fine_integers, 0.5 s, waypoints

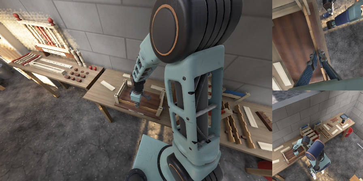R 311 272 84, 0 -1 -100, -100 -3 0, 7. Base. Camera -10 161 712, 57 21 -80, 35 -94 0
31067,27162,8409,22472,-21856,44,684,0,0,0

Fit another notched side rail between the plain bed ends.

31089,27188,8018,22503,-21862,48,2603,-16,9,-2
